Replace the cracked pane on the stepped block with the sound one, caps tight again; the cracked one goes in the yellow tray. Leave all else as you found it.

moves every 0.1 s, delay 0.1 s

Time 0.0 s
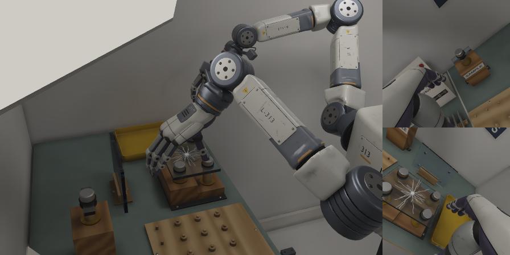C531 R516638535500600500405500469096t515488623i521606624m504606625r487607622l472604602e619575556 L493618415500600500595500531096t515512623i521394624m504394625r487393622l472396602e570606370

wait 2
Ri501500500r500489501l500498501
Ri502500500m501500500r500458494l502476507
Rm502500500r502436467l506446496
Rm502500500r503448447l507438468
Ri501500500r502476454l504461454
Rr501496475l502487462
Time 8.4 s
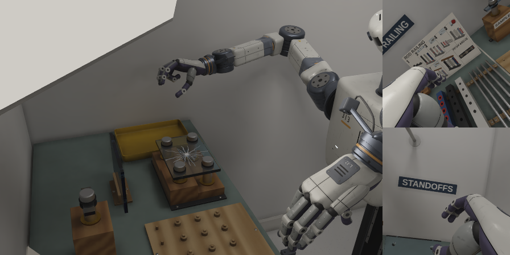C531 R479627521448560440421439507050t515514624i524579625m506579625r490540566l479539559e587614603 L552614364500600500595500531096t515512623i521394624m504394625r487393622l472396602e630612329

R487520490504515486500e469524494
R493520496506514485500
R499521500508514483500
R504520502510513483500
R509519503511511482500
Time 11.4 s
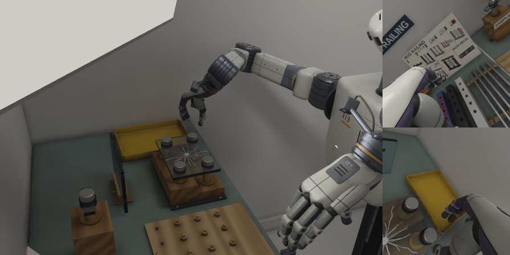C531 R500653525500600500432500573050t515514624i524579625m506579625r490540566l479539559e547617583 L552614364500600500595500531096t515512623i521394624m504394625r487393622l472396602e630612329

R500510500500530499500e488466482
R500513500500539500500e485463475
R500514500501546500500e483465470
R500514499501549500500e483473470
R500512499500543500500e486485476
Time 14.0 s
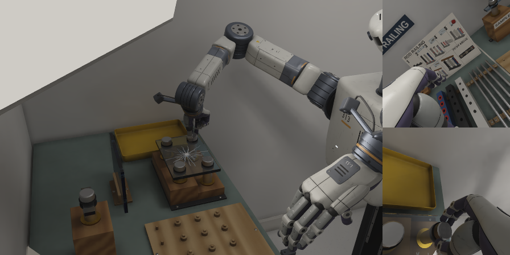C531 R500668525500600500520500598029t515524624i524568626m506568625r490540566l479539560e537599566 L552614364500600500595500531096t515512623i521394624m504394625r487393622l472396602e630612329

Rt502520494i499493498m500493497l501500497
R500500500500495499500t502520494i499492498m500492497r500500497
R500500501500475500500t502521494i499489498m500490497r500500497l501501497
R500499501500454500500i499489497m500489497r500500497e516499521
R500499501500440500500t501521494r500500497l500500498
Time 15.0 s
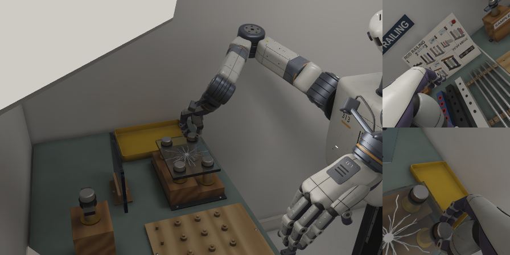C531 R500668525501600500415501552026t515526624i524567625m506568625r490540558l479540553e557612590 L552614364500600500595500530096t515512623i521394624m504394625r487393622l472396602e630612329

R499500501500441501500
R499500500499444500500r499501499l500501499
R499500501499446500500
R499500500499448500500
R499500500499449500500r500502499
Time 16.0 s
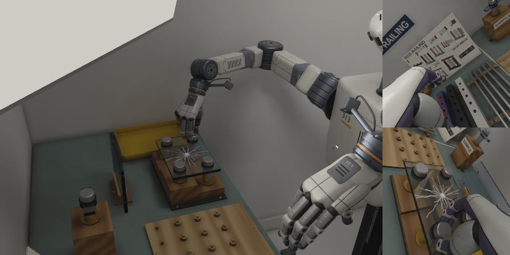C531 R500668525500600501477501403026t517527624i524568625m507568625r490543556l478542551e568621597 L552614364500600500595500531096t515512623i521394624m504394625r487393622l472396602e630612329

R499500499499439499500
R499500499500438499500t499521493i498490497m499490496
R499500499500436499500e453482463
R499500499500436499500
R499499499500437498500e459487459
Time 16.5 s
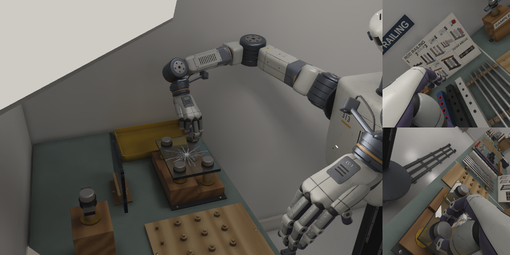C531 R500668525499600500563501422026t516527624i524568625m506568625r490543556l478542551e547612583 L552614364500600500595500531096t515512623i521394624m504394625r487393622l472396602e630612329

R499499498501437499500e465487460
R500499498501437499500e471485462
R500499498501436499500
R500499499501437499500t499519494e484491475
R500499499501450499500t500509498i500495499m500495499
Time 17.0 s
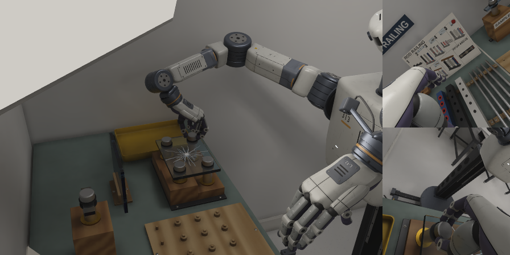C531 R499667525500600499599501515026t515527624i523568625m506568625r490543556l478542551e535608568 L552614364500600500595500531096t515512623i521394624m504394625r487393622l472396602e630612329

R500499499501472499500t501500500i500501500m500501500
R500500499501504500500t501498500i500503500m500502500
R500500500501534500500t500496500i500505500m500504500e504503507
R500500500500554500500t499493500i500507500m500507500r500498502l500499502
R500500501500562500500i500505500r500499504l500499503e516504523
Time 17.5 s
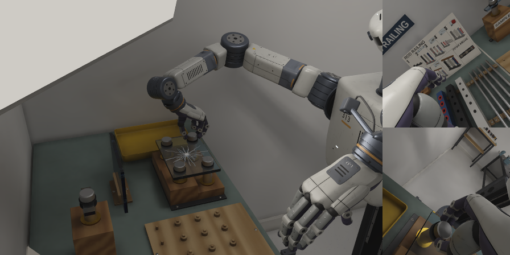C531 R499667525500600500599500512036t516522624i524573625m506573625r490543556l478541551e536608568 L552614364500600500595500531096t515512623i521394624m504394625r487393622l472396602e630612329

R501500500500563500500m500503500r500497505l501497504
R501499500500563500500r500499506l501499505
R501499500499564500500m501499500r500500504e535511539
R500500500499563500500r500500504l500500503
R500500500499563500500
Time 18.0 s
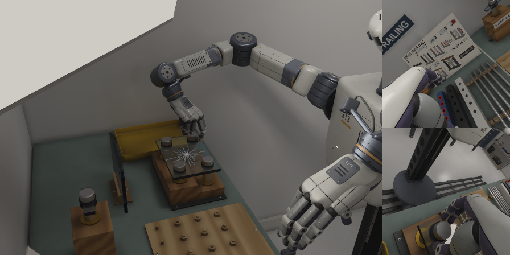C531 R499667525500600501560500420043t515518624i524576625m506575625r490541564l479539557e549612584 L552614364500600500595500531096t515512623i521394624m504394625r487393622l472396602e630612329

R500500500500563500500r500500502l500500502
R501499500500562500500
R501499499500560501500r500500501
R501499499499557501500
R500499499499553501500
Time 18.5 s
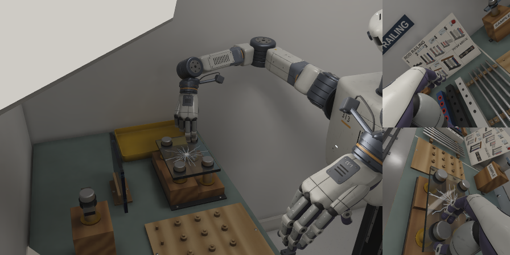C531 R499668525501600501473501404042t515518624i524576625m507575625r490540566l478539559e569622598 L552614364500600500595500531096t515512623i521394624m504394625r487393622l472396602e630612329

R500500499500552501500
R500500499500551500500
R500500499500551500500
R500500500500551500500
R499500500500553500500
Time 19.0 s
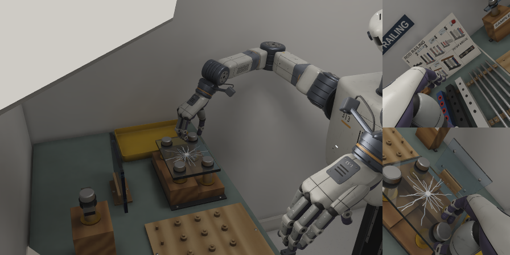C531 R500667525501600500410501457042t515518624i524576625m507575625r490540566l478539559e573624600 L552614364500600500595500531096t515512623i521394624m504394625r487393622l472396602e630612329

R499499500500555500500e467480483
R499500500501559500500
R499500500501562500500e448467466
R499501500501563500500
R499500500501564499500e450468455
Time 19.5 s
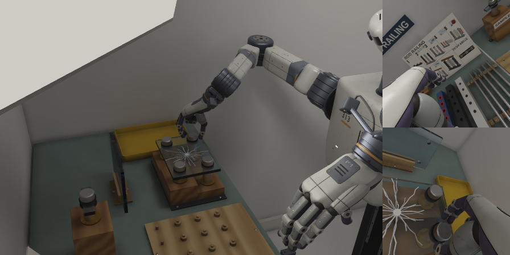C531 R500667525500600499412501548042t515518624i524576625m507575625r490540566l478539559e554612588 L552614364500600500595500531096t515512623i521394624m504394625r487393622l472396602e630612329

R500500500501564499500
R500499500501564499500t500507500i500493500m500493500e463479456
R500500500501563498500t500502500i500499500m500499500e471482460
R500500500501558498500t501510499i500496500m499496499r500500498l501500499e480479466
R500499500501538499500t500503500i500495500m500495500r500500501l501500500
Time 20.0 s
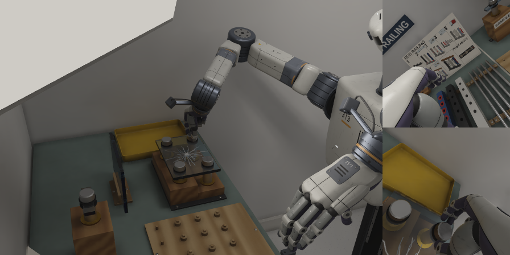C531 R499667525500600499497501600036t515522624i524573625m507572625r490540566l478539559e538602569 L552614364500600500595500531096t515512623i521394624m504394625r487393622l472396602e630612329

Rt500503500i500496500m500496500r500500501
Rt500497500i500495500m500499500r500500501
Rt500501500i500499500m500499500
Rt501511498i499496499m500495499r500500498l500500499
R500500500500486500500t501519495i499492498m500491497r500500497l500500497
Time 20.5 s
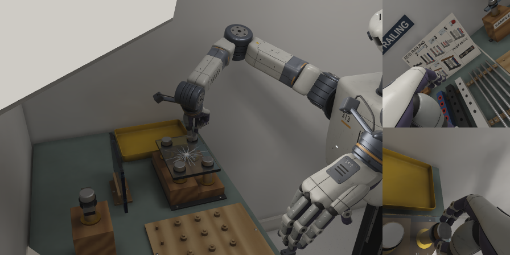C531 R499667525500600500520500598030t515523624i524568625m506569625r490540566l479539559e537601566 L552614364500600500595500531096t515512623i521394624m504394625r487393622l472396602e630612329

R500500500500463500500t502519495i499491498m499490497e512497515
R500500500499445500500t501518495i499491497r500500497
R500499500500438500500t501517496i499491498r500500497l501500498
R500500501500438500500i499492498l501501498e534513542
R500500500500437500500r500500497l501501498
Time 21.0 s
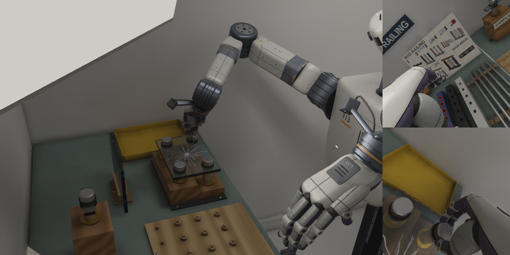C531 R499667525501600500452500588026t516526624i523566625m506567625r490540562l479540556e546603578 L552614364500600500595500531096t515512623i521394624m504394625r487393622l472396602e630612329

R501500500499437500500t500517495m500493497r500500497l500500498
R501500501499437500500i499493498l500500498
R500500501499439500500t499517495r500501497l500500498
R500500501500442501500
R500500501499445501500
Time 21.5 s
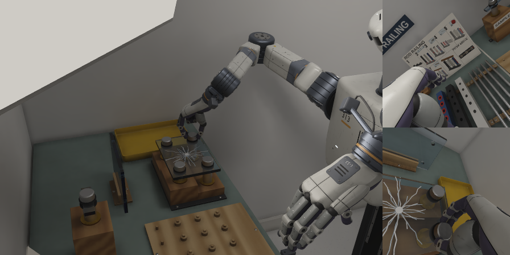C531 R500667525501600500400501505026t516525624i523566625m506567625r491540558l479540552e568619597 L552614364500600500595500531096t515512623i521394624m504394625r487393622l472396602e630612329

R499500501499447500500r499501499l500501499
R499500501499449500500
R499500501499450500500
R499500501499450500500t498516496r500502499l500501499
R498500501499449499500
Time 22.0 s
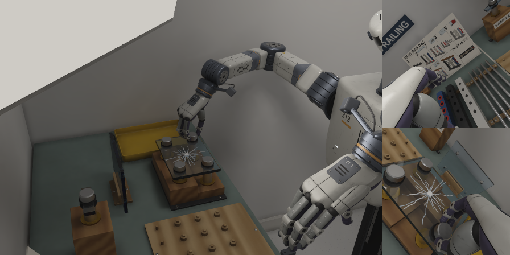C531 R500667525500600501438500422026t516526624i523567625m506567625r490542556l478541551e574624600 L552614364500600500595500531096t515512623i521394624m504394625r487393622l472396602e630612329

R498500501499447499500
R498500501499444499500
R498500500499441499500
R498500500500438499500
R498499500500437499500
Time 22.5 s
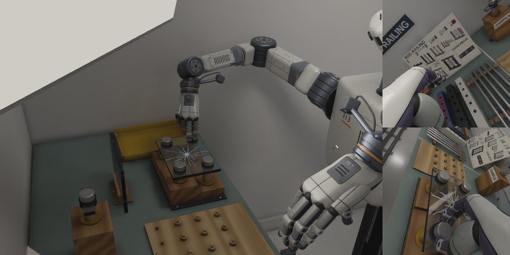C531 R500667525499600500526501404026t516526624i523567625m506568625r490543556l478542551e558616591 L552614364500600500595500531096t515512623i521394624m504394625r487393622l472396602e630612329

R498499499500437499500t497515496
R498500499500437498500e458487460
R499500499500437499500e462484459
R499499499501437499500
R499499498501437499500
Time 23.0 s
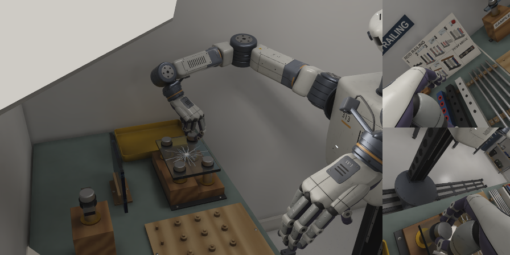C531 R500667525499600499593501464026t515527624i523567625m506568625r490543556l478542551e540610574 L552614364500600500595500531096t515512623i521394624m504394625r487393622l472396602e630612329

R499499498501436499500e480492471
R499499498501441499500t498510498i500494499m500494499e487488478
R500499498501461499500t500503500i500498500m500498500
R500499498501486499500t500499500i500501500m500501500
R500500499500520499500t500497500i499503500m500503500e502499502
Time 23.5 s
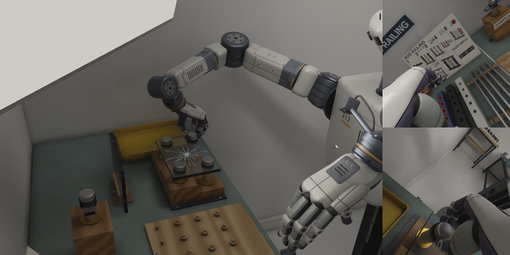C531 R499667525500600500588500547028t515525625i524568625m506569625r490543556l478542551e534607566 L552614364500600500595500531096t515512623i521394624m504394625r487393622l472396602e630612329

R500500499500546500500t500495500i500506500m500505500
R500500500500561500500t500493500i500507500m500507500r500499502l500499501
R500500500500563500500i500506500m500504500r500498506l501498505e519507527
R500500501500563499500t500497500i500503500r500498504l500498504
R501499501500563500500r500498507l501498506
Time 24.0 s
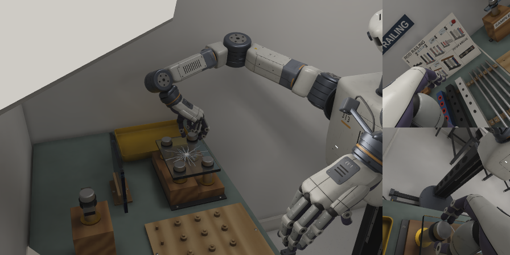C531 R499667525500600500596500470043t515518624i523576625m506576625r490541559l479540553e541609575 L552614364500600500595500531096t515512623i521394624m504394625r487393622l472396602e630612329

R501500500500563500500i500499500m501500500l500499504e537511539
R501499500499564500500r500499505l501499504
R500500500499564500500r500500502
R501500500499563500500
R501500500500560501500
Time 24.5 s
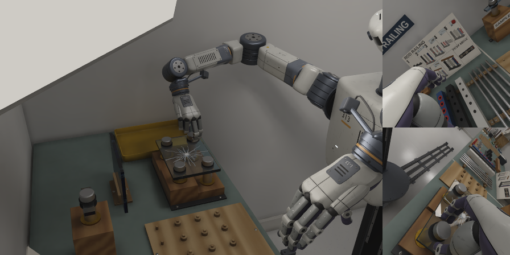C531 R499667525501600501522500402043t515518624i523575625m507576625r490540566l479539559e560616593 L552614364500600500595500531096t515512623i521394624m504394625r487393622l472396602e630612329

R501499499500558501500
R500499499500556501500
R500499499499553500500
R500500499499551500500
R500500500500550500500
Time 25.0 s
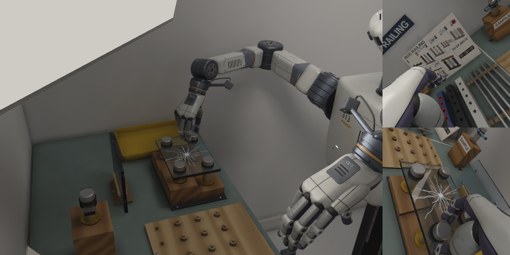C531 R500667525501600500429501430043t515518624i523575625m507576625r490540566l479539559e574624600 L552614364500600500595500531096t515512623i521394624m504394625r487393622l472396602e630612329

R500500500500550500500
R500500500500552500500
R499500500500554500500
R499500500501558500500e460473479
R499500500501561500500
